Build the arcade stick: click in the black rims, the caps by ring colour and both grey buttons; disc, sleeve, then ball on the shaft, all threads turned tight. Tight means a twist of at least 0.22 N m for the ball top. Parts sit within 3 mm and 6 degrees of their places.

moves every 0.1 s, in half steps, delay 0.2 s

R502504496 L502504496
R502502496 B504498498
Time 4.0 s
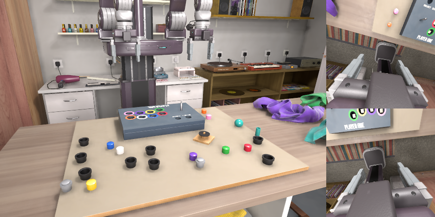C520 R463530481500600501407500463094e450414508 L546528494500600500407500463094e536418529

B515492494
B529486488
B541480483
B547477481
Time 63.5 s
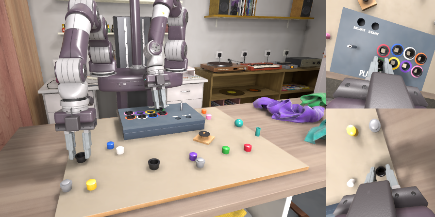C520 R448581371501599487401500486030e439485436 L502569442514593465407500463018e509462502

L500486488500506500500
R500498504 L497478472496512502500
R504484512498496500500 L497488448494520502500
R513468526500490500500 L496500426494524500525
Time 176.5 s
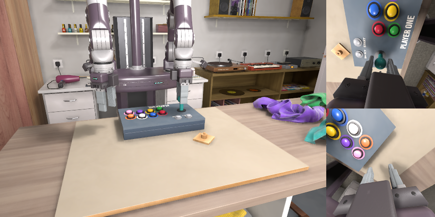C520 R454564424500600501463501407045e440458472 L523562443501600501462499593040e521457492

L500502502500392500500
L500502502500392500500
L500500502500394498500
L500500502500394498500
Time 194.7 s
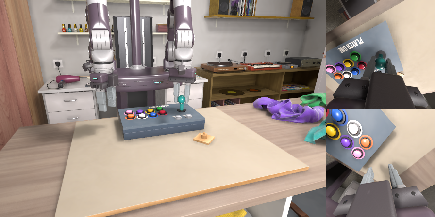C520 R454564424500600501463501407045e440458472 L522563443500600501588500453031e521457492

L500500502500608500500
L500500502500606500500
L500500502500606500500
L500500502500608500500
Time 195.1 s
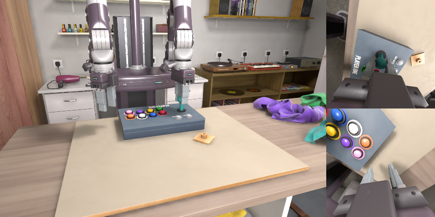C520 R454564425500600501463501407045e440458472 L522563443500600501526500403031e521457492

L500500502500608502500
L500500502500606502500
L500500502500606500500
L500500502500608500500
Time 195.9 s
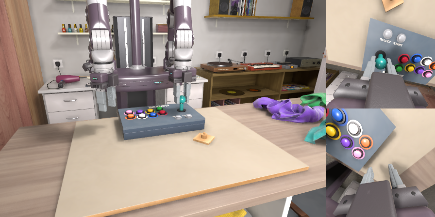C520 R454564424500600501463501407045e440458472 L523563443500600501402500481031e521457492

L500500502500606500500
L500500502500608502500
L500500502502608502500
L500500502502606500500
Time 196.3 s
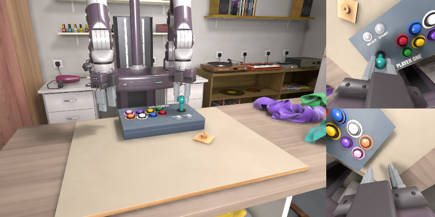C520 R454564424500600501463501407045e440458472 L523563443501600500419500559031e521457492

L500500502502606502500
L498500502502608502500
L498500502502608500500
L498500502502608500500
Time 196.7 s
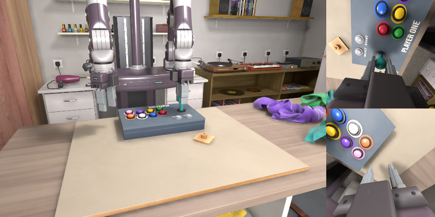C520 R454564425500600501463501407045e440458472 L523563443501600500489500599031e521457492

L498500502502608500500
L500500502502606500500
L500500502502606500500
L500500502502600500500
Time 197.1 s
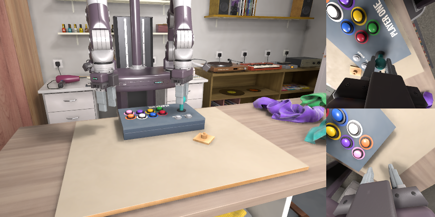C520 R454564425500600501463501407045e440458472 L523563443501600500565500576031e521457492

L500500504502562500500
L500500504502522500500
hold
hold
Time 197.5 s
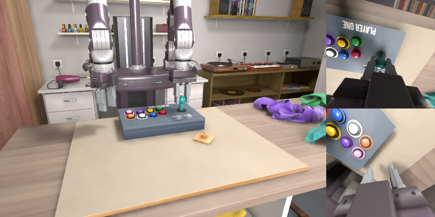C520 R454564424500600501463501407045e440458472 L523563443500600500596500528031e521457492

hold
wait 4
L500500504500500500510
hold
L500500504
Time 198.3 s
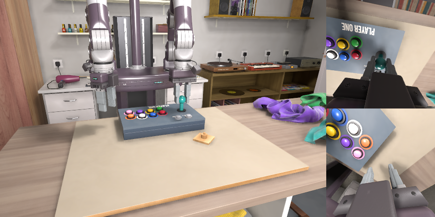C520 R454564424500600501463501407045e440458472 L523563443500600500596500527041e521457492

hold
L498502502500474498500
L498502502500432498500
L500502502500402500500
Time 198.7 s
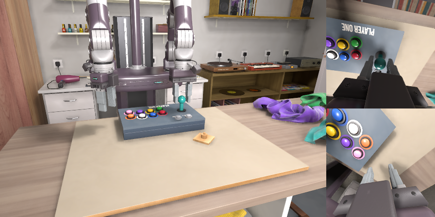C520 R454564424500600501463501407045e440458472 L523562443500600500594499535041e521457492

L500502502500394500500
L500502504500392500500
L500500504500392500500
L500500502500394500500
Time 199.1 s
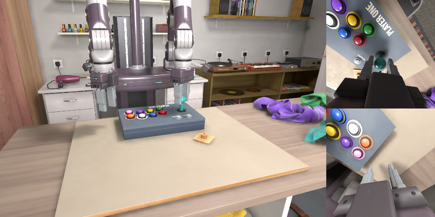C520 R454564424500600501463501407045e440458472 L523563444500600501542499591041e521457492

L500502502500394498500
L500502502500392498500
L498502502500392500500
L498502502500392500500
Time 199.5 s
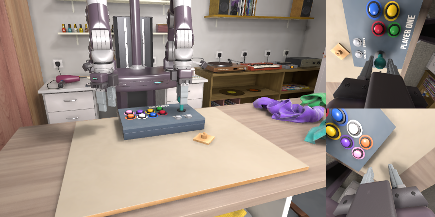C520 R454564424500600501463501407045e440458472 L523563443501600501462500593041e521457492

L500502504500394500500
L500502502500394500500
L500502502500392500500
L500502502500392500500
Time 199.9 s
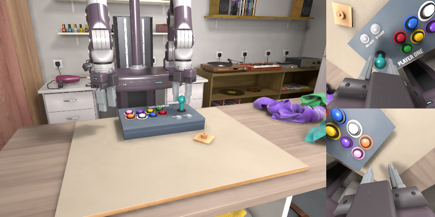C520 R454564425500600501463501407045e440458472 L523563443500600501403500525041e521457492

L500502502500394500500
L498502502500394500500
L498500504500392498500
L500500504500392498500
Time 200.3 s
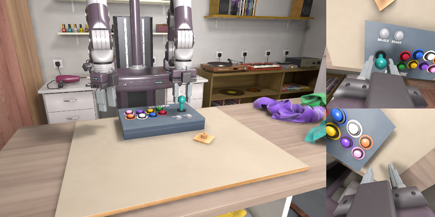C520 R454564424500600501463501407045e440458472 L523563443500600501410500456041e521457492

L500502502500392500500
L500502502500392500500
L500502502500394500500
L500502502498394498500
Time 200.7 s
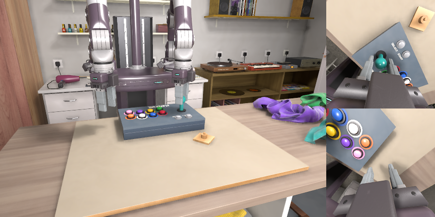C520 R454564424500600501463501407045e440458472 L523563444500600501472501404041e521457492

L500502502498392498500
L498502502500392500500
L498502502500392500500
L500502502500394500500
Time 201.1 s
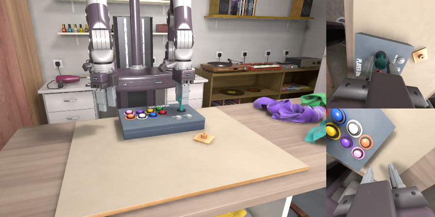C520 R454564425500600501463501407045e440458472 L523563443500600501552501414041e521457492

L500500504500394498500
L500500504500416498500
L500502502498460500500
hold
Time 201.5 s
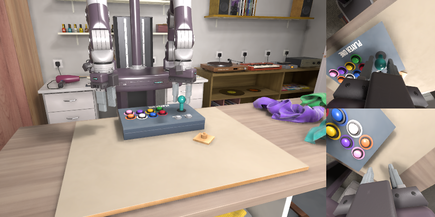C520 R454564424500600501463501407045e440458472 L523563444500600501596500473041e521457492

L500502502500500500500
L498500502500500500485
hold
hold
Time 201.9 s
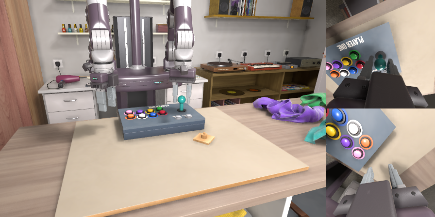C520 R454564424500600501463501407045e440458472 L523563443500600501597500477035e521457492

hold
L500502502500508500500
L500502502500546500500
L500502502500588500500
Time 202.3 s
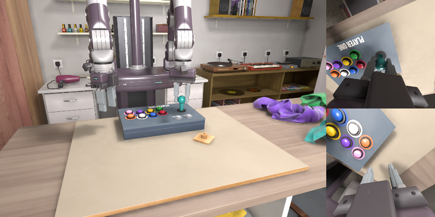C520 R454564425500600501463501407045e440458472 L523563443500600501597500474031e521457492

L500502502500604500500
L500502502500606500500
L498502504500608500500
L498502504500608500500
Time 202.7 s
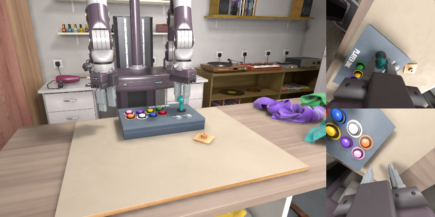C520 R454564424500600501463501407045e440458472 L523563443500600500555500416031e521457492

L498502504500606500500
L498502504500608502500
L498502504500608502500
L498502504500606500500
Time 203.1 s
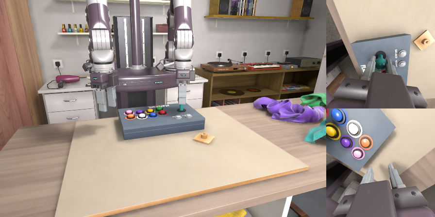C520 R454564424500600501463501407045e440458472 L523563443500600500476500403031e521457492

L498502504502606500500
L498502504502608500500
L498502506502608500500
L500502506502608500500
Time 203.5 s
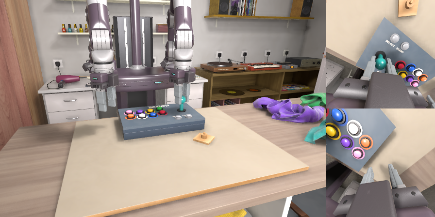C520 R454564424500600501463501407045e440458472 L523563443500600500412500452031e521457492

L500502506502608500500
L500502506502606500500
L500502506502606500500
L500500506502608500500
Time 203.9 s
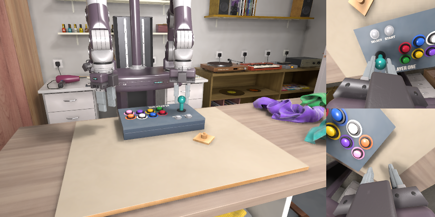C520 R454564424500600501463501407045e440458472 L522563443500600500405500531031e521457492

L500500506502608500500
L500500506502608500500
L500500504502608500500
L500500504502606500500
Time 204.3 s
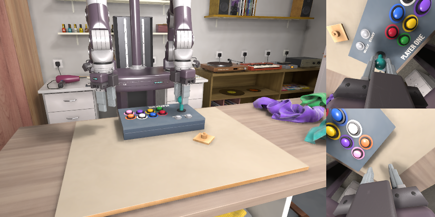C520 R454564424500600501463501407045e440458472 L522563443500600500459500591031e521457492

L502500504502606500500
L502500504502608500500
L502500504502608500500
L502500504502608500500
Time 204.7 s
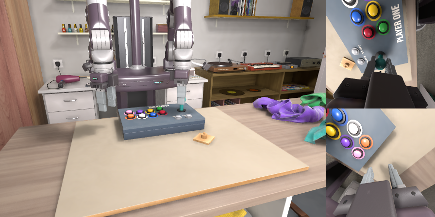C520 R454564424500600501463501407045e440458472 L522563443500600500538500592031e521457492

L500500504502606500500
L500500504502600500500
L500500504502562500500
hold
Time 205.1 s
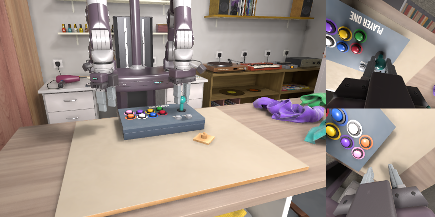C520 R454564424500600501463501407045e440458472 L522563443500600500593500537031e521457492

hold
hold
L500500502500500500510
hold
hold
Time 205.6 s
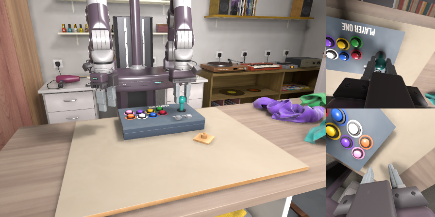C520 R454564424500600501463501407045e440458472 L522563443500600500596500528031e521457492

hold
L500502504500476498500
L500502504500432498500
L500502502500402500500
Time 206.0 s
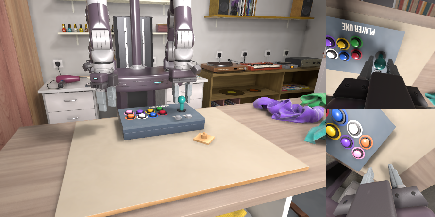C520 R454564424500600501463501407045e440458472 L523563443500600500595500531041e521457492

L500502502500394500500
L500502502500394500500
L498502502500394500500
L498502502500392500500
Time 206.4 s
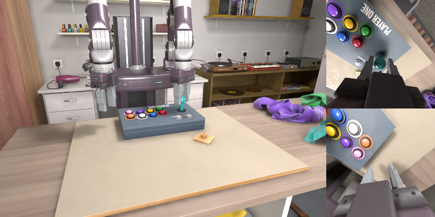C520 R454564424500600501463501407045e440458472 L523563444500600501551499586041e521457492

L500502502500392498500
L500502502500394498500
L500500504500394500500
L500500504500392500500
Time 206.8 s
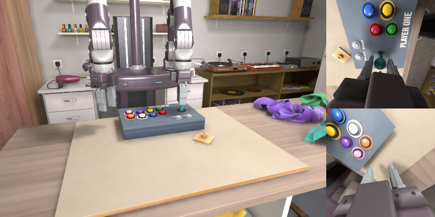C520 R454564424500600501463501407045e440458472 L523563443501600501472500596041e521457492

L500502502500392500500
L498502502500394500500
L500502502500394500500
L500502502500394500500
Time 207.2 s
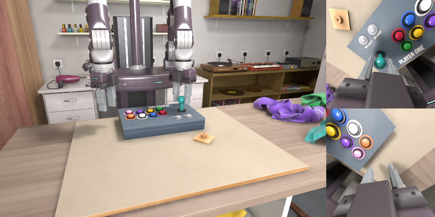C520 R454564425500600501463501407045e440458472 L523563444500600501410500544041e521457492

L500502502500392500500
L498502502500392498500
L498502502500392498500
L500502502500394500500
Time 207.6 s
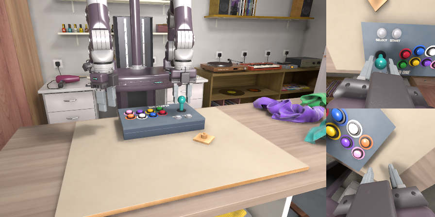C520 R454564424500600501463501407045e440458472 L523563443500600501406500465041e521457492

L500502502498394500500
L500500502498392500500
L500500504500392500500
L500502504500394500500
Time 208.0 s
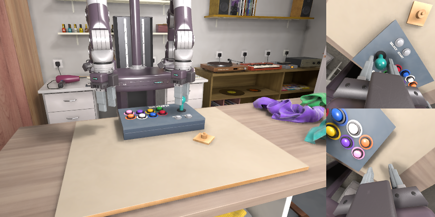C520 R454564424500600501463501407045e440458472 L523563443500600501462501407041e521457492

L500502502500394498500
L500502502500392498500
L498502502500392500500
L498502502500394500500
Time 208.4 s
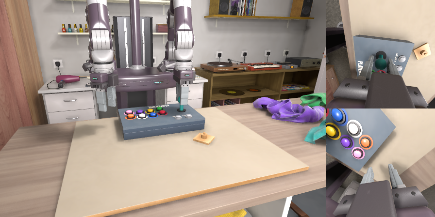C520 R454564424500600501463501407045e440458472 L523563443501600501542501409041e521457492

L500502502500394498500
L500502502498418498500
L500500502498462500500
L500500504500490500500
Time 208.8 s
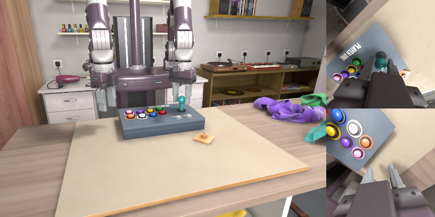C520 R454564424500600501463501407045e440458472 L523563443500600501594500466041e521457492

hold
hold
L498502502500502500485
hold
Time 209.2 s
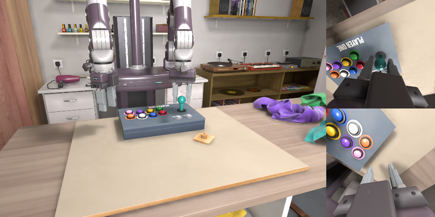C520 R454564424500600501463501407045e440458472 L523563444500600501597500476041e521457492

hold
hold
L500502502500508500500
L500502502500546500500
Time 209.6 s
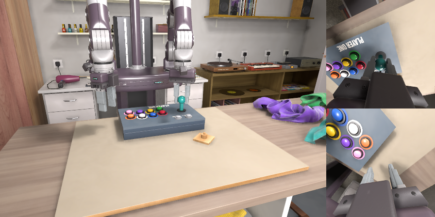C520 R454564424500600501463501407045e440458472 L523563444500600501597500475031e521457492

L500502502500586500500
L498502502500602502500
L498502502500606502500
L498502502500608502500
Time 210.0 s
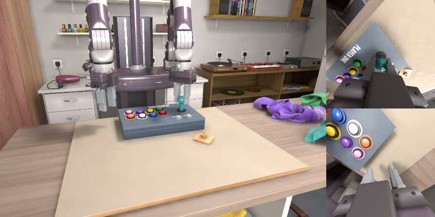C520 R454564424500600501463501407045e440458472 L523563443501600501570500429031e521457492

L498502502500608502500
L498502504500606502500
L498502504502606502500
L498502504502606502500
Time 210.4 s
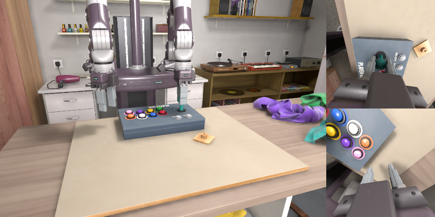C520 R454564424500600501463501407045e440458472 L523563443501600500495500400031e521457492

L498502504502608502500
L498502506502608500500
L498500506502606500500
L498500506502606500500
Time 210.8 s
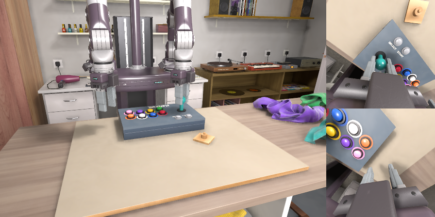C520 R454564424500600501463501407045e440458472 L523563443500600500424500436031e521457492

L498500506502608500500
L500500506502608500500
L500500506502608500500
L500500506502606500500
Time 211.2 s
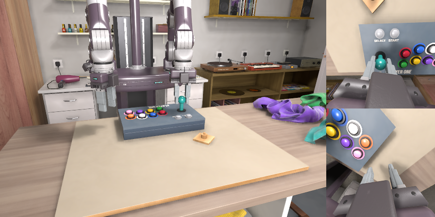C520 R454564424500600501463501407045e440458472 L522563443500600500401500512031e521457492

L500500506502606500500
L500500506502608500500
L502500506502608500500
L502500506502606500500
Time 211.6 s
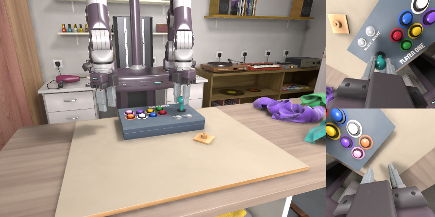C520 R454564424500600501463501407045e440458472 L522563443500600500442500581031e521457492

L502500506500606500500
L502500504500608500500
L502500504500608500500
L502500504500606500500
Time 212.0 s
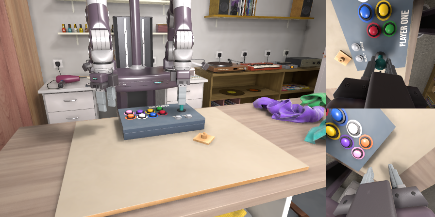C520 R454564424500600501463501407045e440458472 L522563443500600500520500598031e521457492

L502500504500608500500
L502500502500610500500
L502500502500604500500
L500500502500566500500
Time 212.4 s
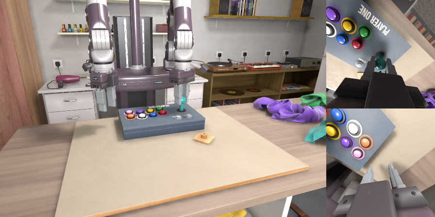C520 R454564424500600501463501407045e440458472 L522563443500600501584500554031e521457492

L500500504500526500500
L500500504500510500500
hold
R500500502500500500511 L500500504500506500526
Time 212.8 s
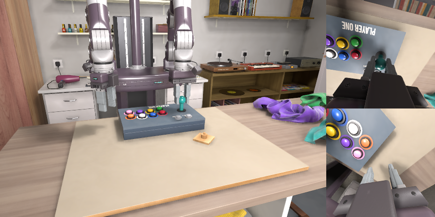C520 R454564424500600501463501407045e440458472 L523563443500600501595500530030e521457492

hold
hold
hold
L500498502
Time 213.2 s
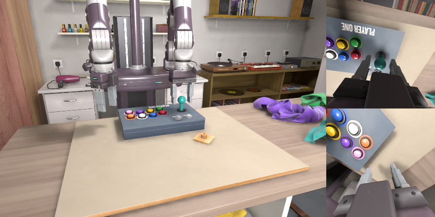C520 R454564424500600501463501407056e440458472 L523563444500600501596500528056e521457492

R500494504 L500482502
R500484504 L500462502
R496474504 L500442504
R490468506500496500500 L504430508498498500500
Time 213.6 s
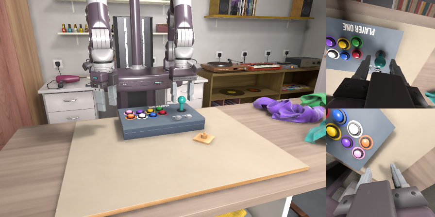C520 R454562424500600501463501407056e439457473 L523559443500600501596500527056e521455495

R474470517500490500500 L519432522492492500500
R461476523498486500500e483476522 L531442533488486498500e505486534
R455484527500486502500 L535458537486484498500
R457492523500486502500 L533476535486484498500
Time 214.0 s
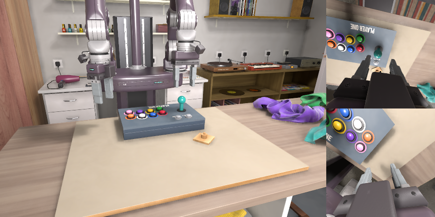C520 R449555427500600501470501405056e436453479 L526544447501600496594501533056e522449507

R474496515 L521492521492490500500
hold
hold
L500502502
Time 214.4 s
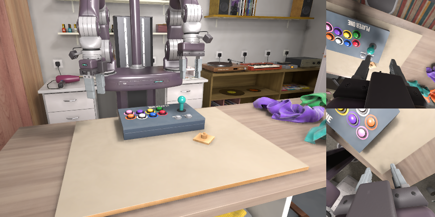C520 R443553430500600501476500403056e434451483 L531541452501599488592504540056e523446516

R498502502
hold
hold
hold
